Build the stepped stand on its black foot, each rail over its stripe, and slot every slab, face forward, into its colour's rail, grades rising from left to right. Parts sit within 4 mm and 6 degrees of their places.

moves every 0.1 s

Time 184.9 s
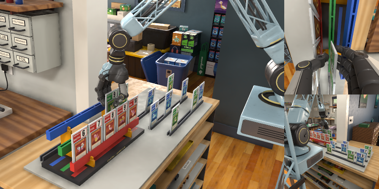C524 R471640531492600506415490552013t500480676i530517678m500517678r470517678e568498534

R497499502
R497500502
hold
R499500501
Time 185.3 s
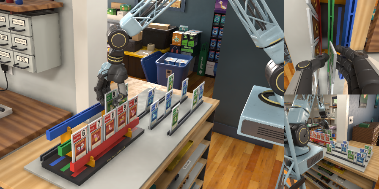C524 R471640531492600506415490552013t500480676i530517678m500517678r470517678e567499535

hold
hold
hold
R501489500t500498500i500502500m500503500r500502500
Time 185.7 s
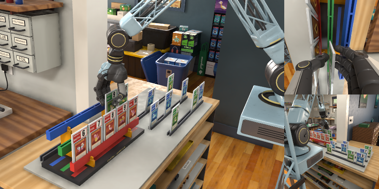C524 R470640531493600506415490552013t500480676i530517678m500517678r470517678e567499535

R502475501t500496500i500504500m500505500r500504500
R505457504r500504500
R511447509
R523446519
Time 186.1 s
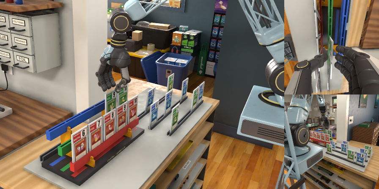C524 R473621534492599506415490552022t500477676i530521678m500522678r470521678e576492534

R535453528500500500500
R545466537
R550478541
R553490544
